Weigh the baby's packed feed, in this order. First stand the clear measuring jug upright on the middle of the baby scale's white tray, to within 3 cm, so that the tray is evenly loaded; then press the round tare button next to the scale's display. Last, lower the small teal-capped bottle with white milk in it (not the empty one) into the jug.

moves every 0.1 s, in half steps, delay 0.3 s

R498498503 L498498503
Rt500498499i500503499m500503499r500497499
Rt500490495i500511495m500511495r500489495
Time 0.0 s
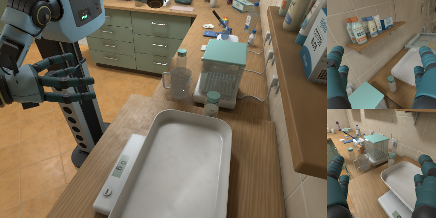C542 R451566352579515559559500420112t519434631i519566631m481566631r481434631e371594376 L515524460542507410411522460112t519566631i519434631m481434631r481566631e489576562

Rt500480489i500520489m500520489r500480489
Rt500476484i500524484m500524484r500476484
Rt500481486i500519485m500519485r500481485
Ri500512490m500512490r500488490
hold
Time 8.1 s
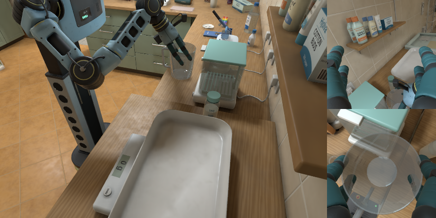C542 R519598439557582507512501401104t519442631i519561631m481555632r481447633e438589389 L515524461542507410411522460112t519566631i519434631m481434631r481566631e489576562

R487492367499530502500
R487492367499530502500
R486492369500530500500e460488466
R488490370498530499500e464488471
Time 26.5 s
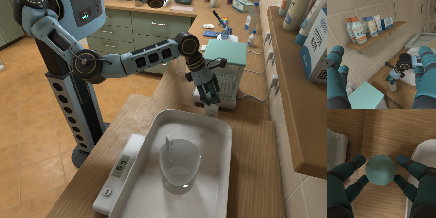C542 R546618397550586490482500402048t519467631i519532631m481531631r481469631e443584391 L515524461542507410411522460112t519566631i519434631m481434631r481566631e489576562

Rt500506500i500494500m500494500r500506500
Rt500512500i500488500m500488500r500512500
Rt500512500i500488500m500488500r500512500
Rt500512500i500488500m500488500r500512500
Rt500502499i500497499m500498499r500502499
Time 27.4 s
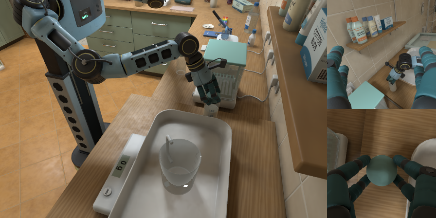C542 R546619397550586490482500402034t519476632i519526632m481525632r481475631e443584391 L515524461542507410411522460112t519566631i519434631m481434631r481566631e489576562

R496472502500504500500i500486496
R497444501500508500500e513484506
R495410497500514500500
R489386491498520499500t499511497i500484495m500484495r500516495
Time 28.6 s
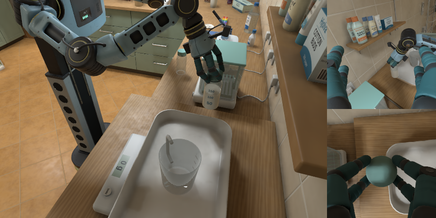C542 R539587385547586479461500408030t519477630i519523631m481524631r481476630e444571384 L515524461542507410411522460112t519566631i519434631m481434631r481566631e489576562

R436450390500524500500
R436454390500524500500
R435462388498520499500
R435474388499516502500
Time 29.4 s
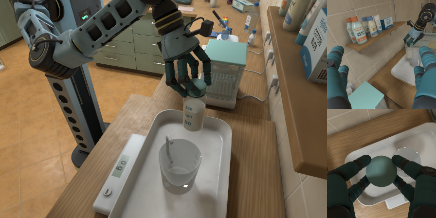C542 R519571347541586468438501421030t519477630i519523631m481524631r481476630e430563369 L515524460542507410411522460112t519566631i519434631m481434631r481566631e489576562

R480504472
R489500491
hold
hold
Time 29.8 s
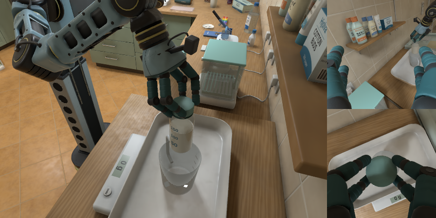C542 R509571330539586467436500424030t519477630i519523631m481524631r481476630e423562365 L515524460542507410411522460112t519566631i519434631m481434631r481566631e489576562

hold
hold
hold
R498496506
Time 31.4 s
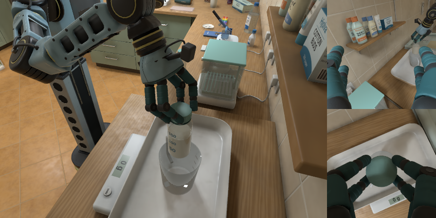C542 R509575328539586467435500424030t519477630i519523631m481524631r481476630e422563364 L515524460542507410411522460112t519566631i519434631m481434631r481566631e489576562

R501574498503500502500
R501572498
R501566498501500503500
R503558499501500503500i501480492m501479492r501521492
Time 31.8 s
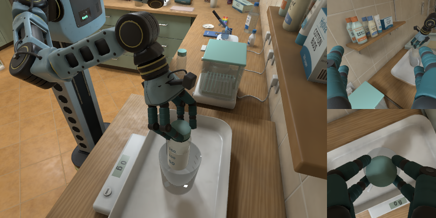C542 R509588327537587468435500424030t519477630i519523631m481523631r481476630e420568365 L515524460542507410411522460112t519566631i519434631m481434631r481566631e489576562

R502544501502500501500
R502532501i501480492m501479492r501521492
R499516502t499512496i501480493m501479492r501521493
R498504503
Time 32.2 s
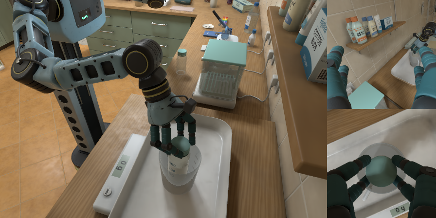C542 R510601327535588469435500424030t519477630i519523631m481523631r481476630e419572365 L515524460542507410411522460112t519566631i519434631m481434631r481566631e489576562

Ri501480493m501479492r501521492
Ri501480493m501479492r501521492
Ri501480493m501479492r501521492
Ri501480493m501479492r501521492
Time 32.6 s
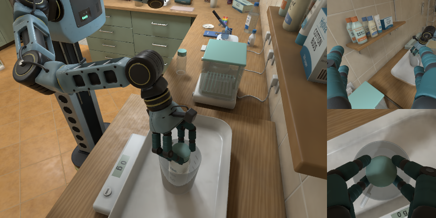C542 R510605326535589470435500424030t519477630i519523630m481523630r481476630e419573366 L515524460542507410411522460112t519566631i519434631m481434631r481566631e489576562

R499502502i501480493m501479492r501521492
R500506500i501480493m501479492r501521492
R500508500i501480493m501479492r501521492
R499510502i501480493m501479492r501521492
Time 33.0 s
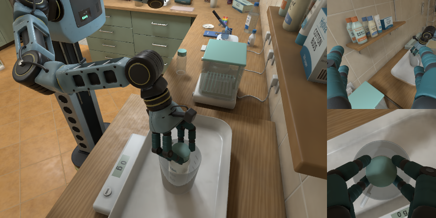C542 R510605326535589470435500424030t519477630i519523630m481523630r481476630e419573366 L515524460542507410411522460112t519566631i519434631m481434631r481566631e489576562

R499510502i501480493m501479492r501521492
R496510502i501480493m501479493r501521493
R497496501i501480493m501480493r501520493
Ri501480493m501480493r501520493
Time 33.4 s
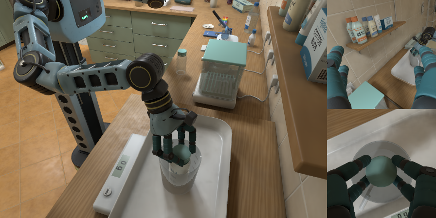C542 R511607326535589470435500424030t519477630i519523630m481523630r481476630e419573366 L515524460542507410411522460112t519566631i519434631m481434631r481566631e489576562

Ri501480493m501479492r501520493
Ri501480493m501479492r501520493
Ri501480493m501479492r501520493
Ri501480493m501479492r501520493
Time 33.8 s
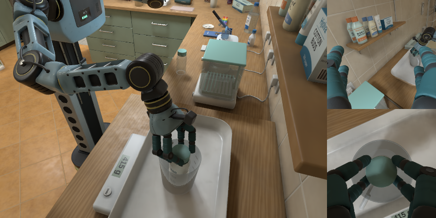C542 R511607326535589470435500424030t519477630i519523630m481523630r481477630e420573366 L515524461542507410411522460112t519566631i519434631m481434631r481566631e489576562

Rt499507498i501488496m501487496r501513496
Rt500501500i500498500m500498500r500502500
Rt500498500i500502500m500502500r500498500
Rt500497500i500504500m500503500r500497500
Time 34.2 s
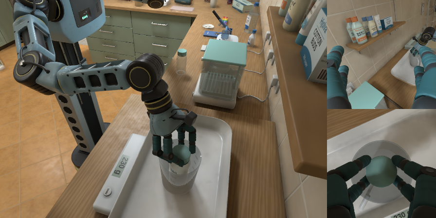C542 R511607326535589470435500424030t519477630i519523630m481523630r481477630e419573366 L515524460542507410411522460112t519566631i519434631m481434631r481566631e489576562

Rt500494500i500506500m500506500r500495500
Rt500494500i500507500m500507500r500494500
Ri500504500m500505500
Rm500502500r500498500
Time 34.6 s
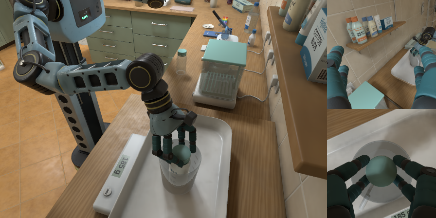C542 R511607326535589470435500424034t519475630i519525631m481525631r481474631e419573366 L515524460542507410411522460112t519566631i519434631m481434631r481566631e489576562

R498492503
R498472503498500499500
R495446504497500498500
R489418509496500495500
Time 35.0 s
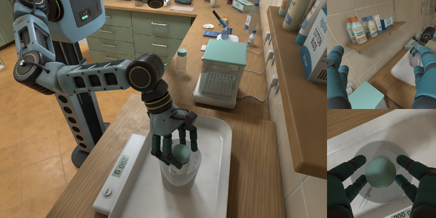C542 R511607326535589470435500424046t519469630i519531631m481531631r481469631e420573366 L515524460542507410411522460112t519566631i519434631m481434631r481566631e489576562

R476406522494500494500
R452412540494500494500
R433428559494500494500
R419446569494500494500
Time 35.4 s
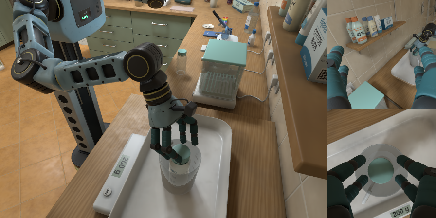C542 R510599326537588469435500424046t519469630i519531631m481531631r481469631e419571365 L515524460542507410411522460112t519566631i519434631m481434631r481566631e489576562

R415458571496500495500
R423468566498498496500
R434476557498498496500
R449482545
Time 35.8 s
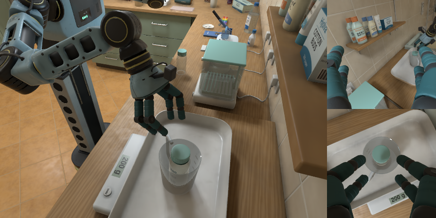C542 R500585335541584465435500424046t519468630i519531631m481531631r481469631e407568361 L515524460542507410411522460112t519566631i519434631m481434631r481566631e489576562

R465486532500500500500
R481492518
hold
hold
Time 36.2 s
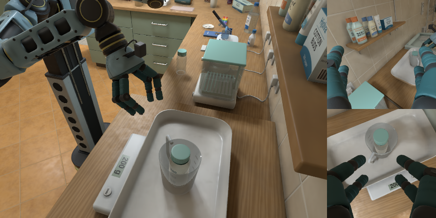C542 R488580345544582463435500424046t519468630i519531631m481531631r481469631e393563358 L515524460542507410411522460112t519566631i519434631m481434631r481566631e489576562

hold
hold
hold
hold
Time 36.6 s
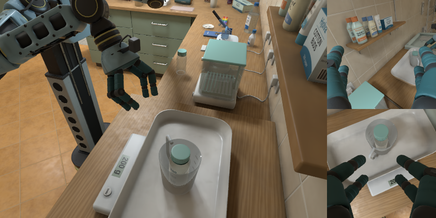C542 R486579347543582463435500424046t519468630i519531631m481531631r481469631e391562358 L515524460542507410411522460112t519566631i519434631m481434631r481566631e489576562

hold
hold
hold
hold
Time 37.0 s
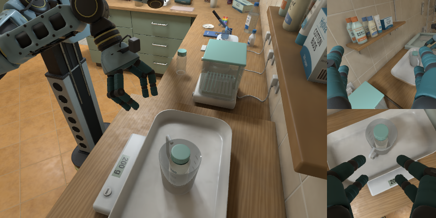C542 R486579347543582463435500424046t519468630i519531631m481531631r481469631e391562358 L515524460542507410411522460112t519566631i519434631m481434631r481566631e489576562

hold
hold
hold
hold
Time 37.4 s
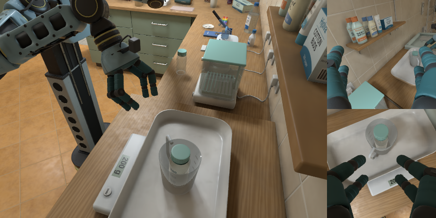C542 R486579347543582463435500424046t519468630i519531631m481531631r481469631e391562358 L515524460542507410411522460112t519566631i519434631m481434631r481566631e489576562

done
